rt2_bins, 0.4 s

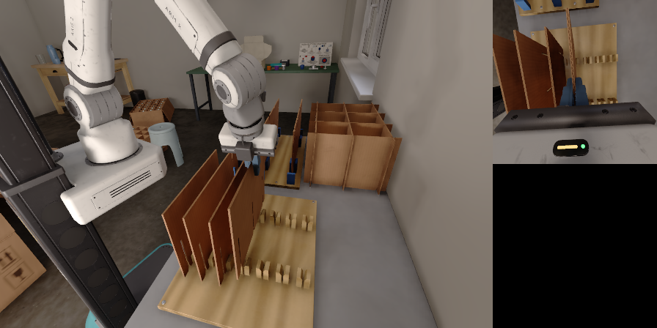R 155 -461 212, 29 10 -95, 32 -95 0, 3. Base. Camera -224 -718 502, 69 51 -52, 56 -82 -6

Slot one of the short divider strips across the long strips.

0 130 129 204 128 128 128 255 128 128 128
